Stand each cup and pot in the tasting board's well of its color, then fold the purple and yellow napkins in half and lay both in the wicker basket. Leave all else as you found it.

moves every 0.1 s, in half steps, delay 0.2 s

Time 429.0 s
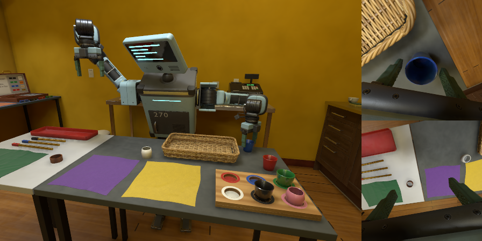C515 R387505480500600499599499488110e363475550 L593596482500600501582499557059e625545552

L500500500500500500492
hold
L500498500
L499488498e500508496
L497474495
L494456483500502500500
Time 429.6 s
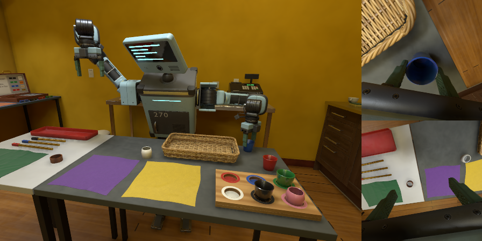C515 R387505480500600499599499488110e363475550 L593595482500600501582499557058e625546552

L491442466500506500500
L486446438500508500500
L481460418500508500500
L476478407500510500500
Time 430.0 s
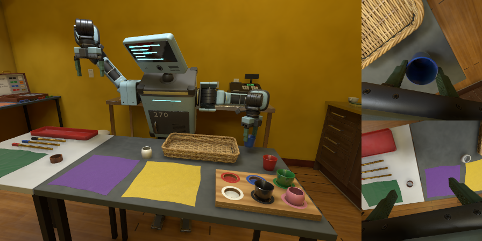C515 R387505481500600499599499488110e363475550 L591584475500600501584500554058e626543541

L475490401499510498500
L475496401499510498500
L475498401498508501500
L477500401498508501500
